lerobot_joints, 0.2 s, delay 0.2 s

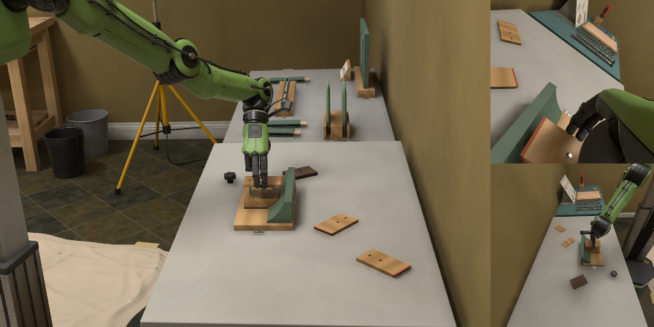R joints 41 26 23 -99 146, 414 -473 88, 0 0 -100, -98 -19 0, 52, tips 15 12 125, 24 79 125, 6 79 125, -10 42 57. Torso joints 924. Base. Camera -1128 -934 771, 88 29 -37, 29 -96 -5
{"j1.pos": 40.5, "j2.pos": 26.1, "j3.pos": 23.2, "j4.pos": -98.8, "j5.pos": 145.9, "grip.pos": 54, "thumb_x.pos": 15.0, "thumb_y.pos": 12.2, "thumb_z.pos": 124.6, "index_x.pos": 24.0, "index_y.pos": 79.1, "index_z.pos": 125.3, "middle_x.pos": 6.4, "middle_y.pos": 79.3, "middle_z.pos": 125.1, "ring_x.pos": -9.8, "ring_y.pos": 42.2, "ring_z.pos": 56.6, "t1.pos": 924.0, "forward.pos": 0.0, "left.pos": 0.0, "turn_left.pos": 0.0}

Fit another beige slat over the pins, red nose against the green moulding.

{"j1.pos": 40.4, "j2.pos": 26.1, "j3.pos": 23.1, "j4.pos": -98.6, "j5.pos": 146.0, "grip.pos": 39, "thumb_x.pos": 15.6, "thumb_y.pos": 21.0, "thumb_z.pos": 124.2, "index_x.pos": 23.5, "index_y.pos": 75.5, "index_z.pos": 124.7, "middle_x.pos": 6.2, "middle_y.pos": 76.2, "middle_z.pos": 124.7, "ring_x.pos": -9.8, "ring_y.pos": 41.8, "ring_z.pos": 56.8, "t1.pos": 920.1, "forward.pos": -0.1, "left.pos": 0.0, "turn_left.pos": 0.0}
